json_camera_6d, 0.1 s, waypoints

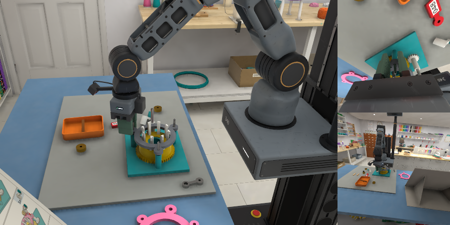R -113 39 879, -3 85 53, 23 -51 83, 21. Base. Camera 573, 3 -86 -52
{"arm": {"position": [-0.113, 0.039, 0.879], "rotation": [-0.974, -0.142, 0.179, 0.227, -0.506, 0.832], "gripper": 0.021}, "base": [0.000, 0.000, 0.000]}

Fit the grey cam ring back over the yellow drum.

{"arm": {"position": [-0.113, 0.042, 0.881], "rotation": [-0.971, -0.147, 0.189, 0.238, -0.504, 0.830], "gripper": 0.000}, "base": [0.000, 0.000, -0.001]}
